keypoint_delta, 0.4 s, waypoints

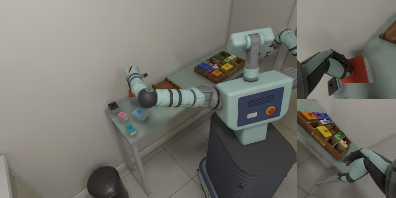R 690 834 1234, 0 100 0, -57 0 82, 36, tips 13 15 104, 20 64 106, 5 63 106. L -206 854 1016, 7 99 -10, 55 -12 -83, 6, tips 13 -31 104, 20 -51 105, 4 -48 105. Base. Camera 978, -9 68 73, 99 13 0

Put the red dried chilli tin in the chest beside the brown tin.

R500500500498501505503501497t500500500i500500499m500500500 L626476570487501503500499497t501485494i498508497m500507496 B500500500
